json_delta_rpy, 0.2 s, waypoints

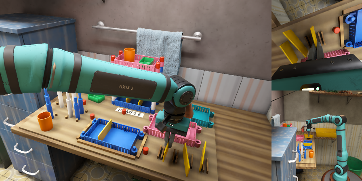R 601 -369 74, 0 0 -100, -16 99 0, 4. Camera 111 -514 563, 75 46 -48, 55 -84 5

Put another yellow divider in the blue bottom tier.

{"arm": {"position": {"x": -14.5, "y": 61.3, "z": 24.7}, "rotation": {"roll": 0.3, "pitch": 0.0, "yaw": 1.5}, "grip": 0.00}}
